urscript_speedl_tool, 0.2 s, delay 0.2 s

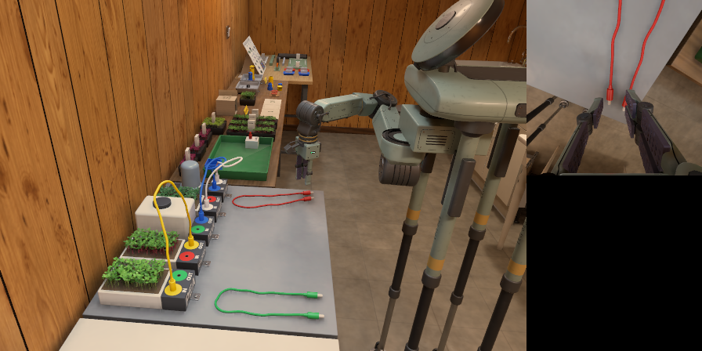R 161 652 1281, 0 100 7, -38 -6 92, 34. Base. Camera 751, 1 45 89, 100 -2 0

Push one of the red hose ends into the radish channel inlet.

speedl(in_tool([0.002, -0.015, 0.100, 0.12, -0.29, 0.14]), a=5)
rq_move(182)
set_base([0.000, 0.000, 0.00])
